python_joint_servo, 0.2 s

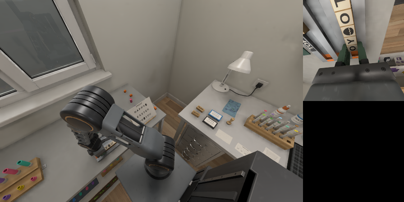R joints -35 34 124 1 22 124, 357 208 33, 0 1 -100, -100 0 0, 23. Torso joints 477. Base. Camera -3 113 742, 48 -45 -75, -69 -73 0
arm.servo_j([-0.606, 0.591, 2.171, 0.024, 0.379, 2.156])
arm.gripper.move(0.023)
torso.move(0.477)
base.move(0.000, 0.000, 0.000)

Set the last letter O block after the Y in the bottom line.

arm.servo_j([-0.605, 0.588, 2.177, 0.029, 0.367, 2.150])
arm.gripper.move(0.039)
